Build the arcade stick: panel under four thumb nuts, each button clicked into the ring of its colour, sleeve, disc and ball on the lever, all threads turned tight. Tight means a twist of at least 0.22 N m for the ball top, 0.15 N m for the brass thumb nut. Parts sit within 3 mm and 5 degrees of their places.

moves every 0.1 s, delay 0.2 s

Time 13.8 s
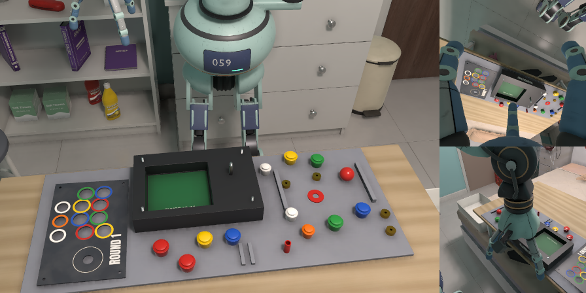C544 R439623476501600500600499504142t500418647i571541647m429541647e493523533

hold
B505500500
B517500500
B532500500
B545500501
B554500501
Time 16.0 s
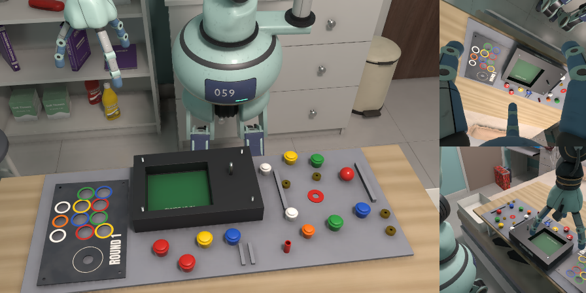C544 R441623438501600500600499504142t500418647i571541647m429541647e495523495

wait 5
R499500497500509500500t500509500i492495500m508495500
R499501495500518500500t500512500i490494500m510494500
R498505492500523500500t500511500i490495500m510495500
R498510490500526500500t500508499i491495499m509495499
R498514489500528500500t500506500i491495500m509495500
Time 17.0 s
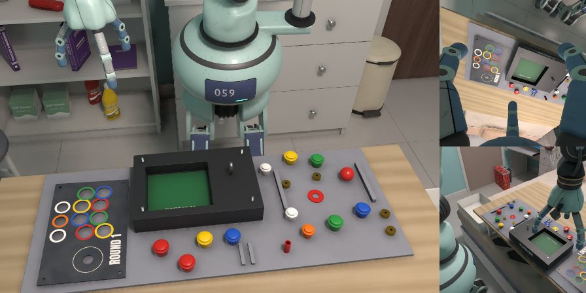C544 R441623437501600500599499487128t500428647i562536647m438536647e494524493

R497517487500531500500t500505500i491494500m509494500
R497519486500533500500t500506500i490494500m510494500
R497520486499535500500t500507500i490494500m510494500
R497520486499537500500t500508500i490495500m510495500
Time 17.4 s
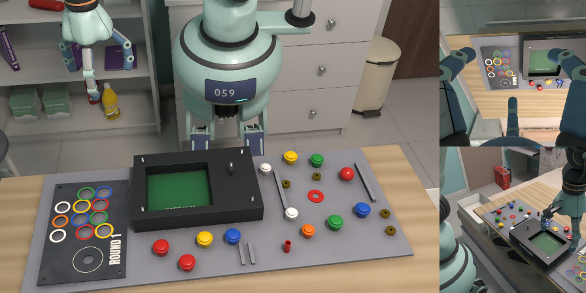C544 R440629433501600500587500451110t500435647i553531647m447531647e491526489

R497520486500538500500t500508500i490494499m510494499
R497520485500540500500t500508500i490494495m510494495
R497521485500541500500t500508500i490494491m510494491
R497521485500543500500t500509500i489493487m511494487
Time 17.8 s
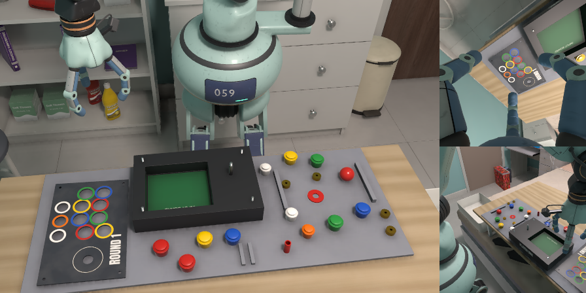C544 R438637427501600500549500413086t500444647i542524647m458524647e486530483

R497520485500543500500t500511495i490494490m510494490
R497520486499544500500t500512491i490495494m510495494
R497520486499544501500t500511488i491495498m509495498
R497520486500545500500t500513490i495497499
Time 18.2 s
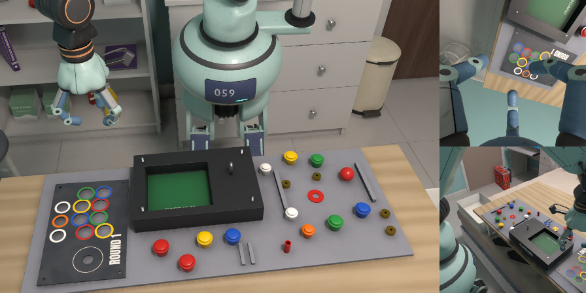C544 R437647419501600501481501402054t500457644i527515634m473515634e481536474

R497520485500545500500t500510494i496497500
R497521486500545500500t500508497i496498500m504497500
R497521486499544500500t500505499i496498500m503498500
R496520486499544500500t500505500
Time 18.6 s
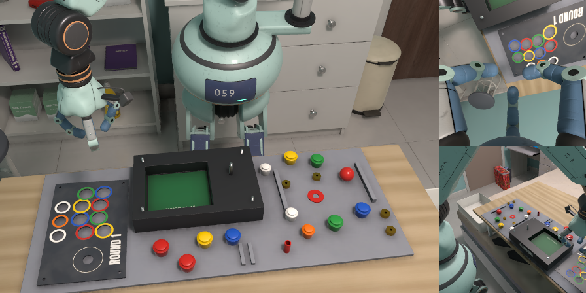C544 R435656413501600501424501436033t500472633i520511632m481511632e477543467

R496520485500544500500t500504500
R497520486500543500500t500503500i498499499m502499499
R498520486500542501500t500508496i491495494m510495494
R497520486500540501500t500502499i497498499m503498499
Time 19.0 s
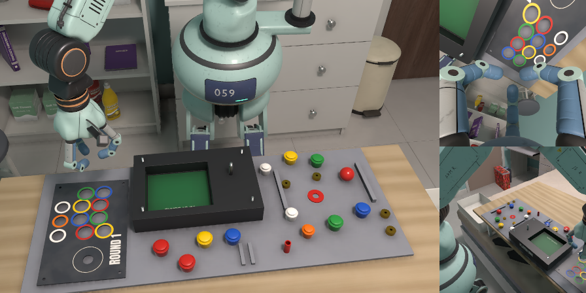C544 R434665407501600501400501496025t500477632i517510632m483510632e474550460

R497521485499540500500t500507497i492495495m508495495
R497520485499538500500t500499502i505503503m495503503
R497520486500537500500t500499502i505503503
R497520486500534500500
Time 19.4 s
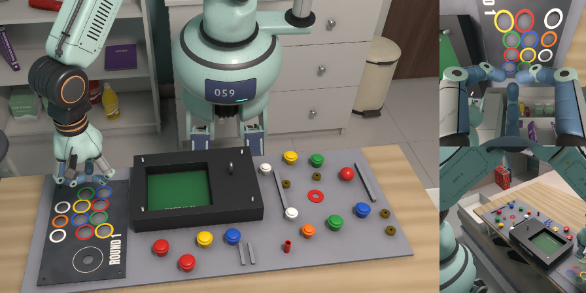C544 R433674400501600500416501554011t500483630i510506629m490506629e471558455

R497520486499532501500
R497518488499530501500
R498515490500527500500
R498513491500525500500
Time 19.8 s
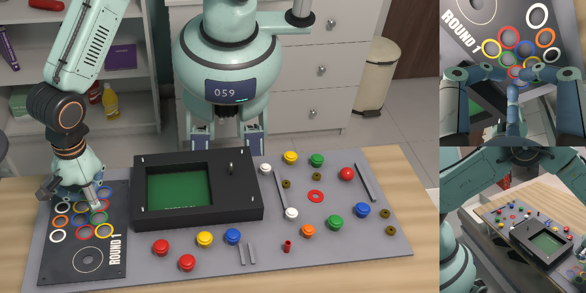C544 R431683394500600500452500588021t500481632i516509632m484509632e469566450

R499512493500522500500
R499509496499513500500
R499507498499505500500
R499504499
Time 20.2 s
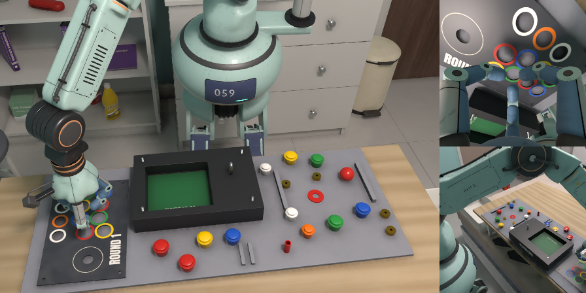C544 R430688391501600501485500599021t500481632i516509632m484509632e468572447

hold
hold
hold
hold
R500508502500501500500
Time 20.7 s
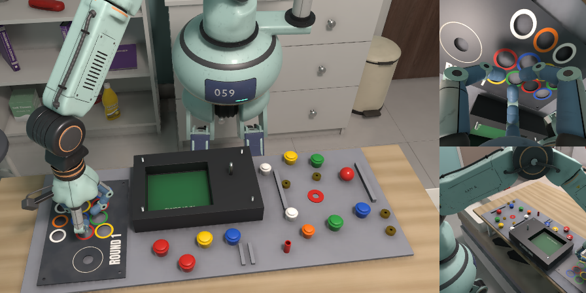C544 R430690390501600500487500599021t500481632i516509632m484509632e467573447

R499517503
R499520503
R499518501
R500511500
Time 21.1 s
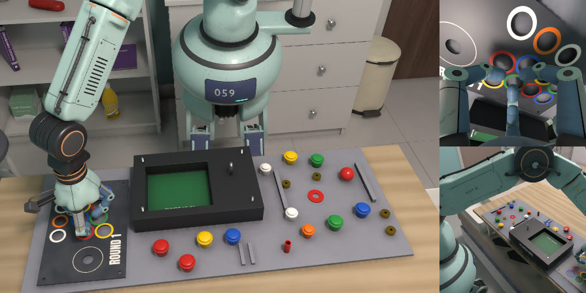C544 R430694391501600500488500599021t500481632i516509632m484509632e467574446

hold
hold
Rt500505500i496498500m504498500
hold
Rt500505500i496497500
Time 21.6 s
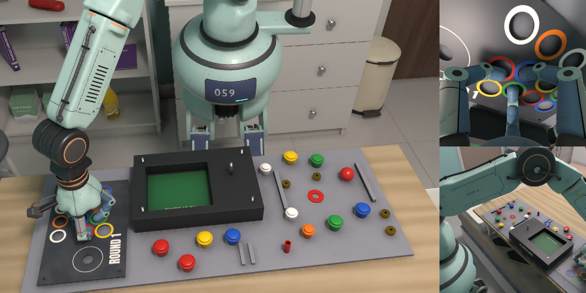C544 R430698391501600500488500599021t500481632i516510632m484509632e466577445

Rt500504500i496497500m504497500
Rt500504500i496497500
Ri501500500m504498500
Rt500503498i495497497m505497497
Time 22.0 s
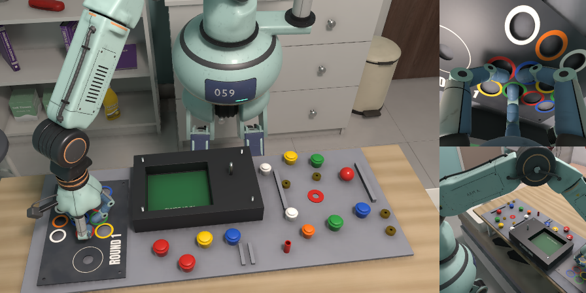C544 R430698391501600500488500599010t500487632i511507632m488507632e466577445

Rt500511492i485491487m515491487
Rt500518485i476486476m523487476
Rt500518485i476487476m523487476
Rt500515488i479488480m521488480
Rt500513491i481490484m518490484
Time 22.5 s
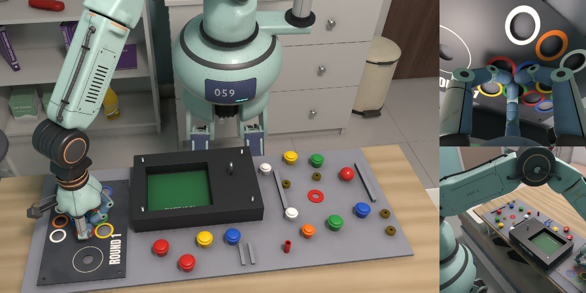C544 R430698391501600500488500599006t500489631i510505631m491505631e466577445

R500500501t500510493i484492487m515492487
R500496501t500508494i487493490m512493490
R500489500t500505496i490495493m509495493
R499479500t500503498i493497496m506497496
R500472500t500500499i497500499m502500499
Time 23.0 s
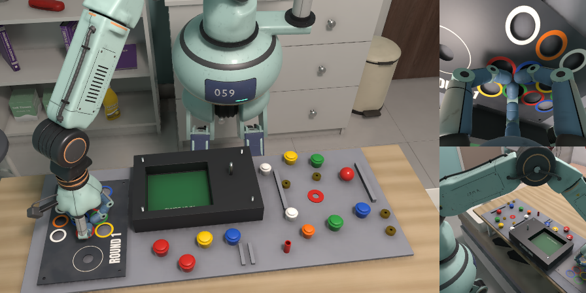C544 R430697392501600500488500599006t500489631i510505631m491505631e466576446

R500468500
R500466500t500501499m503500498
R500467500
R500468500
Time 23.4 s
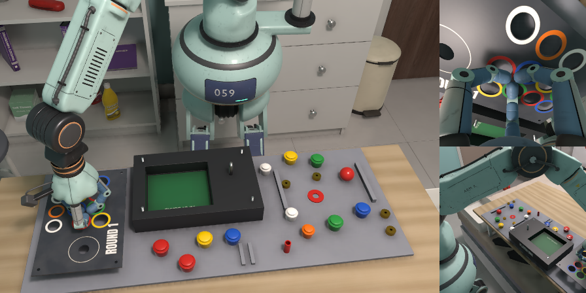C544 R430685391501600500488500599006t500489631i510505632m490505632e468568449

R504470501500499500500
R509474504501497500500
R519483508501491500500
R527491511500485500500
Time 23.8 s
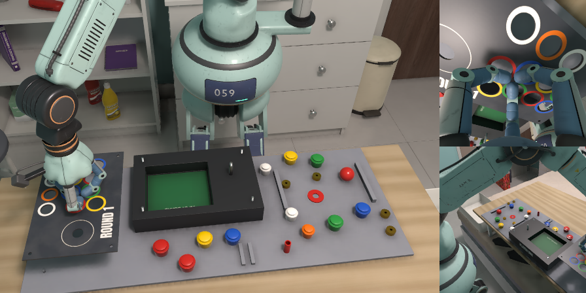C544 R431672392501600500487500599006t500489631i510505632m490505632e471560453

R532496512500481500500
R532499512500478500500
R532500513500475500500
R532499513500473499500
